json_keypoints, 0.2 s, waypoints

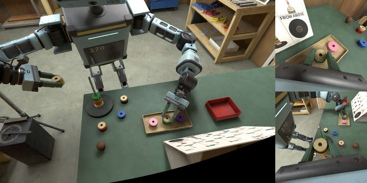R 444 -258 275, -14 78 -61, 99 17 0, 44. L 657 175 43, 40 -68 -61, -87 -50 -1, 38. Camera 992 -92 709, -63 21 -75, 36 93 -3
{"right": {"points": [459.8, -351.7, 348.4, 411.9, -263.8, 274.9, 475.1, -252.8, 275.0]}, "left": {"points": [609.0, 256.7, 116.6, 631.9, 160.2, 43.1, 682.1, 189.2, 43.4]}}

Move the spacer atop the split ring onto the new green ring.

{"right": {"points": [459.7, -352.0, 348.4, 419.8, -262.6, 274.9, 467.3, -254.4, 275.0]}, "left": {"points": [607.9, 256.6, 115.1, 621.3, 154.6, 41.4, 690.5, 194.6, 42.0]}}
